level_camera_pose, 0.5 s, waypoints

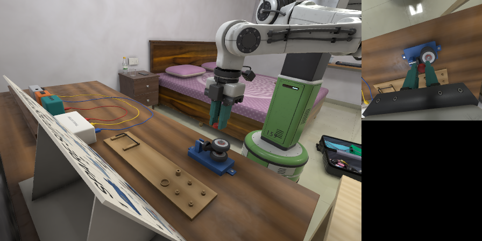R 125 231 477, -1 100 0, 66 0 -75, 21. Camera 370, 3 44 90, 100 -7 0
R531558369499600500566500425021

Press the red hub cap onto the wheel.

R535558365500600499560499420000
